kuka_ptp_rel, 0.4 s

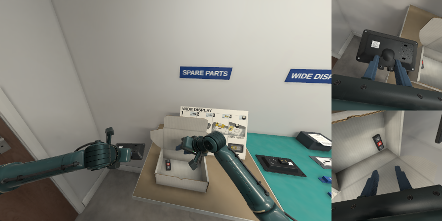R joints 36 12 -37 98 38 -78 -136, 532 7 162, 42 51 -75, -13 85 51, 39. L joints 45 66 -61 135 29 -81 -105, 442 263 185, 66 10 -75, 15 -99 0, 36. Torso joints 450. Base. Camera 119 16 606, 87 15 -47, 17 -98 0

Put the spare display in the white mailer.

R: PTP_REL {A1 -4.66, A2 2.51, A3 16.05, A4 0.82, A5 14.10, A6 -6.83, A7 15.98}
L: PTP_REL {A1 4.04, A2 -16.65, A3 -3.51, A4 -4.67, A5 -2.57, A6 -11.16, A7 0.01}
L: GRIP(0.0)
